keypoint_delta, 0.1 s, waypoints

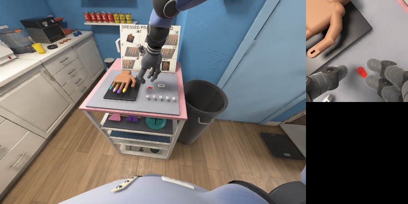R -33 348 490, -20 95 23, 74 -1 67, 30, tips 0 -27 176, 15 25 178, -15 25 178. Camera 431, 0 74 67, 100 0 0

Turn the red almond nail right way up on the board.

R511503507491498480464499491t500500500i500500500m500500500
